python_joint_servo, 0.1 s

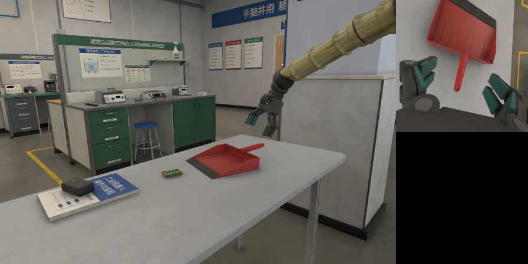R joints 130 53 11 66 -22 -51 77, 834 -710 135, 33 26 -91, 92 -28 26, 105. Torso joints 559. Camera 223 214 375, 71 -67 -22, -69 -73 -3
arm.servo_j([2.272, 0.931, 0.200, 1.155, -0.389, -0.889, 1.343])
arm.gripper.move(0.105)
torso.move(0.559)

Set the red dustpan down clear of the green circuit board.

arm.servo_j([2.402, 0.978, 0.137, 1.299, -0.447, -0.733, 1.348])
arm.gripper.move(0.109)
